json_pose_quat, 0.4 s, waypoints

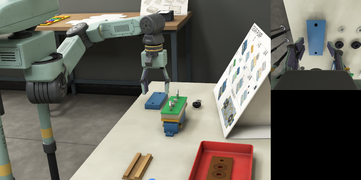R 538 238 915, 0 0 -100, 100 0 0, 70. Base. Camera 920 -1076 1406, -31 89 -34, 95 31 -7
{"arm": {"position": [0.538, 0.238, 0.915], "rotation": [0.002, 0.705, 0.709, -0.001], "gripper": 0.070}, "base": [0.000, 0.000, 0.000]}

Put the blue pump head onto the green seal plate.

{"arm": {"position": [0.538, 0.238, 0.882]}}
